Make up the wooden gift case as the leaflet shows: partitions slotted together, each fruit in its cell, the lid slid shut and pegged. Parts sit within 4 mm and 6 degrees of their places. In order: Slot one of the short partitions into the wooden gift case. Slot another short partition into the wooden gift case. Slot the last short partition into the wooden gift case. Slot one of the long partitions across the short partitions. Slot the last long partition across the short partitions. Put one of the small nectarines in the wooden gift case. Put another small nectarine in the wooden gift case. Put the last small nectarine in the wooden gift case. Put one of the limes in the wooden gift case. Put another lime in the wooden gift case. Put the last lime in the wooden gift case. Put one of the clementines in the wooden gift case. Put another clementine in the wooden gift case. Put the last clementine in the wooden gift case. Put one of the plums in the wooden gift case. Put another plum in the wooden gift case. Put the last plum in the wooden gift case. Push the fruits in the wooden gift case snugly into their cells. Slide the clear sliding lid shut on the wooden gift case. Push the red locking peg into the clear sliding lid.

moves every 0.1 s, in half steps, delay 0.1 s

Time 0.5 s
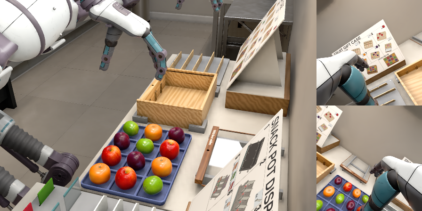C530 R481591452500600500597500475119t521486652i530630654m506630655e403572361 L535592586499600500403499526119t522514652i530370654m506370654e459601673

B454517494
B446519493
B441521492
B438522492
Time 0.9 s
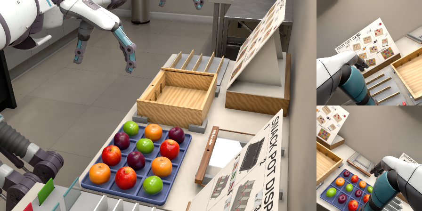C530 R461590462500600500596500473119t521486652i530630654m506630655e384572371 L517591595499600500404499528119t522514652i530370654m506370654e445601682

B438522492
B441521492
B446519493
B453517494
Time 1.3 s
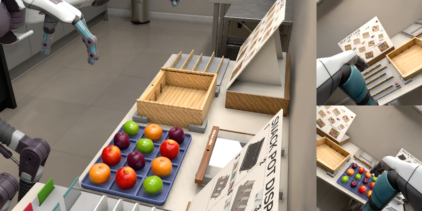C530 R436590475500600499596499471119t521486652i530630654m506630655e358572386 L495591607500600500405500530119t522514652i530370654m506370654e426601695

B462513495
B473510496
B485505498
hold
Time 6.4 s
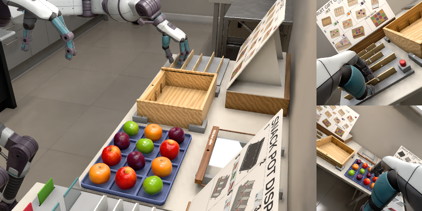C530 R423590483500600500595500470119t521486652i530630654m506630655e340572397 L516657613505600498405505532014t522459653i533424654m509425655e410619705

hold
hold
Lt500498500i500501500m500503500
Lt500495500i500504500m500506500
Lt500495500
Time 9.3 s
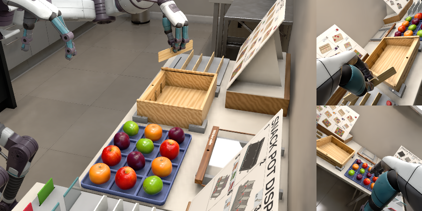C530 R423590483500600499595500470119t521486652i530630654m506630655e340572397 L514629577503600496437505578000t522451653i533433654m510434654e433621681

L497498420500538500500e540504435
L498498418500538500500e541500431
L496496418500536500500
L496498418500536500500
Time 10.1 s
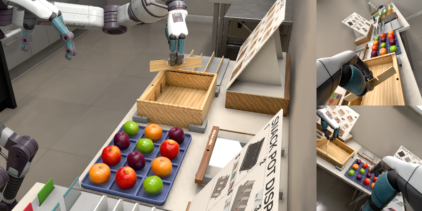C530 R423590483500600499595500470119t521486652i530630654m506630655e340572397 L513627542501600494488506599000t522451653i533433654m510434654e450623650

L496498418500538500500e528482410
L496498418500536500500
L497508422500534500500
L497520430500532498500
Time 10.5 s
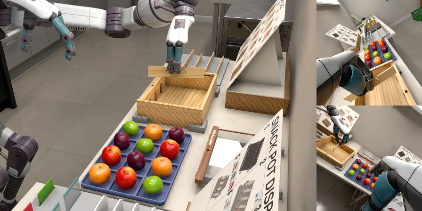C530 R423590483500600499595500470119t521486652i530630654m506630655e340572397 L512627525499600495516506599000t522451653i533433654m510434654e456620630

L499532456500520498500
L499536484
L500526502
hold
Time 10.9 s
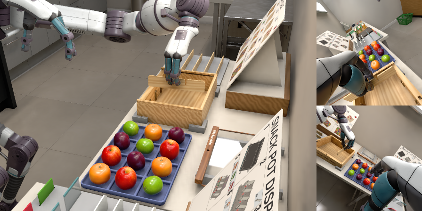C530 R423591482500600500595500470119t521486652i530630654m506630655e340572397 L511633515498600495531505595000t522451653i533433654m510434654e457621619

hold
hold
hold
hold
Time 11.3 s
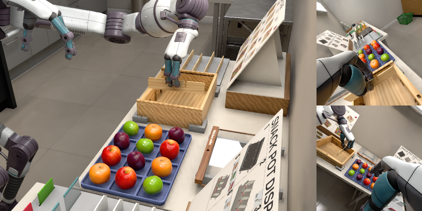C530 R423590483500600500595500470119t521486652i530630654m506630655e340572397 L511634515499600495531505595000t522451653i533433654m510434654e457622620

L502506502500504502500
L502510502500506502500
L502512500500506502500
L502512500500504502500
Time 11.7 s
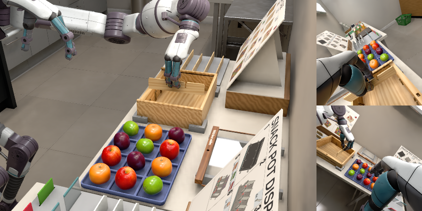C530 R423590483500600500595500470119t521486652i530630654m506630655e340572397 L511635515498600495533506594000t522451653i533433654m510434654e457622619

L500516500
L500522502500502500500
L500526502
L502524500
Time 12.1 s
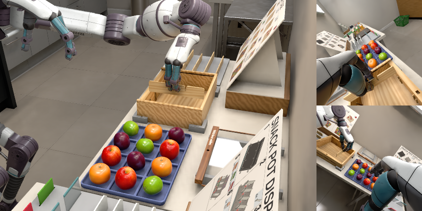C530 R423590483500600500595500470119t521486652i530630654m506630655e340572397 L511639515497600495535506593000t522451653i533433654m510434654e456624618

hold
L500504500
Le500494506
hold
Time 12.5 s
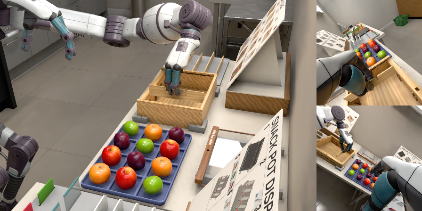C530 R423590483500600500595500470119t521486652i530630654m506630655e340572397 L512642515497600495535506593000t522451653i533433654m510434654e456625618

hold
L498514500
L498526502498498500500
L500536502
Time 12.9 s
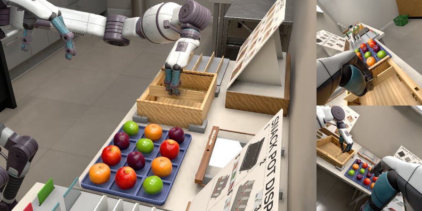C530 R423590483500600500595500470119t521486652i530630654m506630655e340572397 L511642515497600495535506593000t522451653i533433654m510434654e456625619

L500536502
L500538498
L500540500
L500536500t504474489m498514493
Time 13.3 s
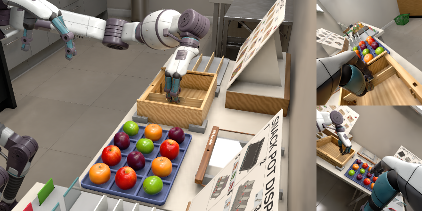C530 R423590483500600500595500470119t521486652i530630654m506630655e340572397 L511650516497600494535507594000t522451653i533433654m510434654e454630621

L500528500
L500516500
L500506500
hold
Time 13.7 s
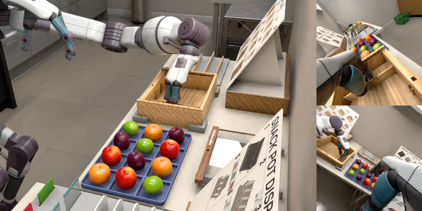C530 R423590483500600500595500470119t521486652i530630654m506630655e340572397 L511656516497600494535507594000t522451653i533433654m511434654e453633621

hold
Lt501486496i499506498m498507497
Lt499500500i500501500m500501500
Lt500501500i500499500m500499500
L500504500
Lt500500499i500499499m500499499
Li500499500
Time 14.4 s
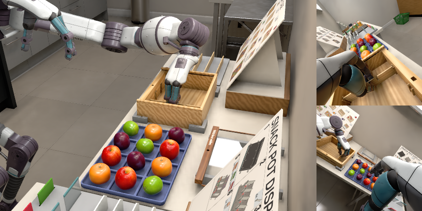C530 R423590483500600500595500470119t521486652i530630654m506630655e340572397 L511656516497600494535507594001t522453653i533431654m511432655e453633621

Lt500504500i500495500m500495500
Lt500508500i500491500m500490500
Li500493500m499492500
Lt500504500i500497500m498496500
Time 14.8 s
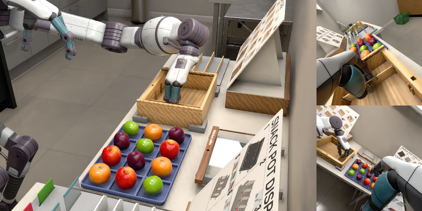C530 R423590483500600500595500470119t521486652i530630654m506630655e340572397 L511657516497600494535507594012t522458653i533425654m511425654e453633621

hold
Lt500499500m499501500
L500488500
L500468500
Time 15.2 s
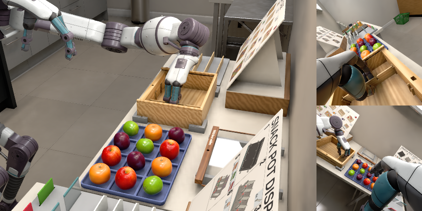C530 R423590483500600500595500470119t521486652i530630654m506630655e340572397 L511656516497600494535507594016t522460653i533424654m509424654e453633621

L500442500e510468501
L498418500e514454497
L503412516500492500500
L511428539500480500500
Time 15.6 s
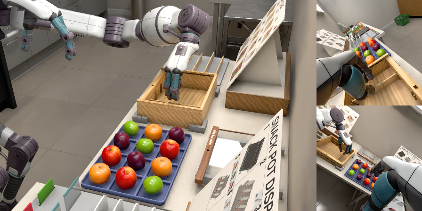C530 R423590483500600500595500470119t521486652i530630654m506630655e340572397 L511643516497600494534507594015t522460653i533424654m509424654e455627621

L520458561500470500500
L523480572500466500500
L523496576500462500500
L521498574500462500500
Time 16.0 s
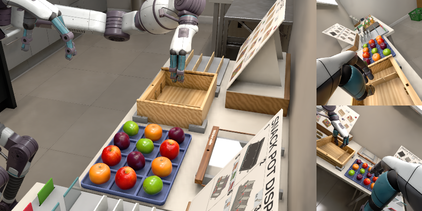C530 R423590483500600500595500470119t521486652i530630654m506630655e340572397 L515635529499600494513506599015t522460653i533424654m509424654e454624631

L521496572500462500500e479500579
L521496572500462500500e477496577
L521498574500462500500
L523498576500462500500
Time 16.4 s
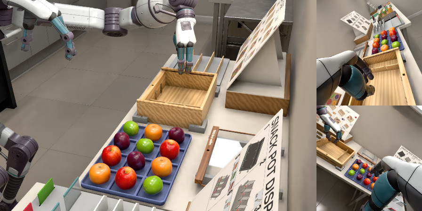C530 R423590483500600500595500470119t521486652i530630654m506630655e339572397 L520634544501600494484506599015t522460653i533424654m509424654e450624648

L523498574500464500500
L523498574500464500500
L521498572500462500500
L521496574500462500500e474488556
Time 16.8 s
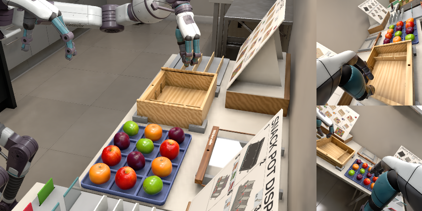C530 R423590483500600500595500470119t521486652i530630654m506630655e339572397 L525634560502600494458506590015t522460653i533424654m509424654e445624661

L523498574500462500500
L523498574500462500500
L523498574502462500500
L523496572502462498500
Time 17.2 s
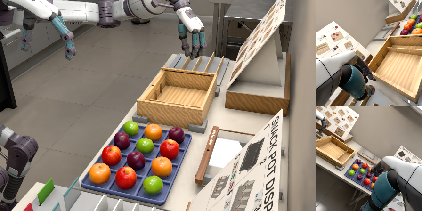C530 R423590483500600500595500470119t521486652i530630654m506630655e339572397 L530633576503600495434506575015t522460653i533424654m509424654e439622672

L521496572500462498500
L521498574500462500500
L523500574502464500500e480484533
L523502572502464500500
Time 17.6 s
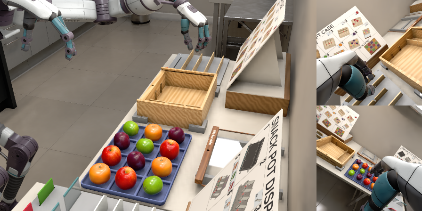C530 R423590483500600500595500470119t521486652i530630654m506630655e340572397 L535632591504600496416505554015t522460653i533424654m509424654e434621680

L520518565502466500500
L516548553500472498500
L512566537502480498500
L507560517
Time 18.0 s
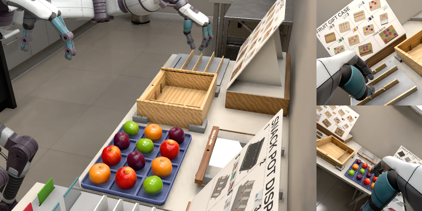C530 R422590483500600500595500470119t521486652i530630654m506630655e339572397 L539639604505600498406505533015t522460653i533424654m509424654e430620686

L502538502
L500516498500500500500
hold
hold
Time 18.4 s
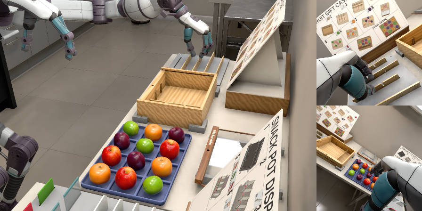C530 R423590483500600500595500470119t521486652i530630654m506630655e340572397 L539646605505600498405505531015t522460653i533424654m509424654e428623687

hold
L500514500
L500528500
L500538502
L500538502
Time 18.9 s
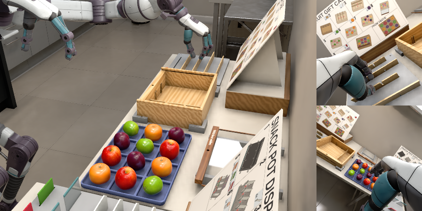C530 R423590483500600500595500470119t521486652i530630654m506630655e340572397 L539649605505600498405505531015t522460653i533424654m509424654e427624687

L500536500e494504506
L500526500
L500514500
hold
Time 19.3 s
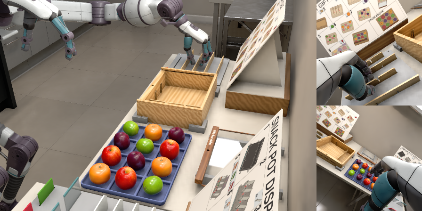C530 R423590483500600500595500470119t521486652i530630654m506630655e340572397 L539656605505600498405505531015t522460653i533424654m509424654e426625688

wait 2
Lt499498500i501502500m500503500
Lt499496500i501503500m500504500
Lm500504500
Lt500496500i500503500m500504500
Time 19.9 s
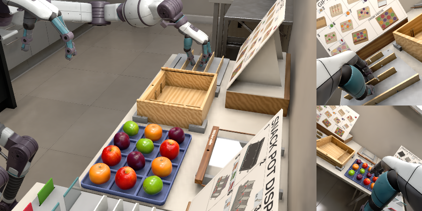C530 R423590483500600500595500470119t521486652i530630654m506630655e340572397 L539656605505600498405505531012t521458653i534425654m509426654e426626688

Lt500496500i500503500m500504500
Lt500496500i500504500m500504500
Lt500496500i500504500m500504500
Lt500496500i500504500m500505500
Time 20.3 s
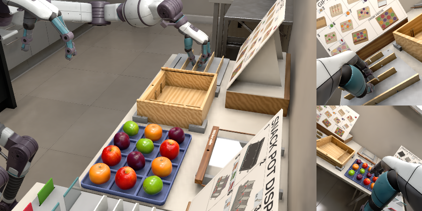C530 R423590483500600500595500470119t521486652i530630654m506630655e340572397 L539656605505600498405505531003t521453653i534429654m509431654e426626688

Lt500501500i500504500m500499500
Li500504501
Lt501493498i499501499m500504498
Lt502481494i498505497m499510496
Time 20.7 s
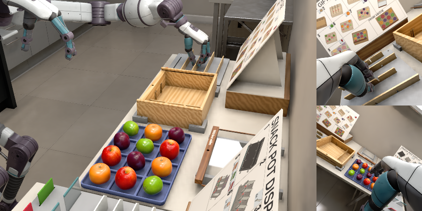C530 R423590483500600500595500470119t521486652i530630654m506630655e340572397 L539656605505600498405505531002t521454654i534433655m509431655e426626688

Lt503472489i497510494m499514494
Lt503472488i497512494m498514493
L500490500t503473489i497512495
L500474500
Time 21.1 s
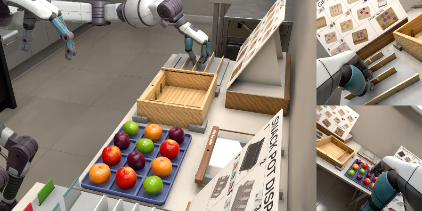C530 R423590483500600500595500470119t521486652i530630654m506630655e340572397 L539656605505600498405505531000t521450653i533433654m510433654e426626688

L500450500
L500426500
L498408496500502500500
L497400488500506500500
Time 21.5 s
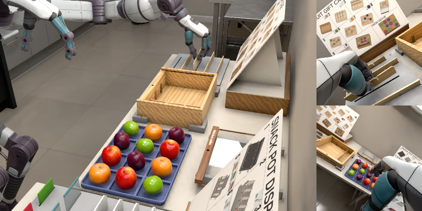C530 R423590483500600500595500470119t521486652i530630654m506630655e340572397 L539647605505600498405505531000t521450653i533432654m509433654e427623687

L492416473500516500500e523472482
L485450453500528500500e521482479
L482482441500536500500
L482494437500538500500
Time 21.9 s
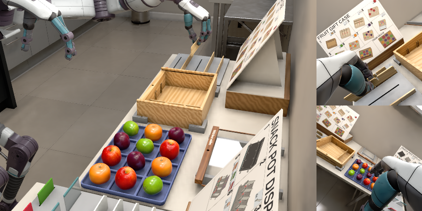C530 R422590483500600500595500470119t521486652i530630654m506630655e340572397 L537630600505600498409505542000t521450653i533432654m509433654e432618684

L480498437500538502500
L480498439500538502500
L480498439500538500500
L482496437500538500500
